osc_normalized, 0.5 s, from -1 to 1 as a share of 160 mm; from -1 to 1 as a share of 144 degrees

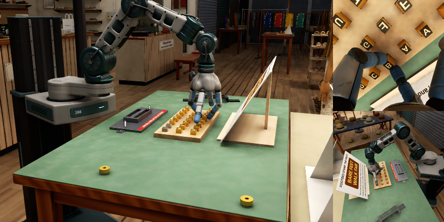R 585 269 42, 0 0 -100, 90 43 0, 15, tips 0 -16 157, 121 0 141, 0 17 157, -121 0 141. Base. Camera 1358 -717 400, -68 69 -27, 71 70 0

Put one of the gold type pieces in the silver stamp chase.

[-0.177, -0.163, 0.222, 0.000, 0.000, 0.000, 0.99, 0.000, 0.000, 0.000, -0.028, 0.000, 0.021, 0.000, 0.000, 0.000, 0.028, 0.000, 0.021, 0.000, 0.000, 0.000]
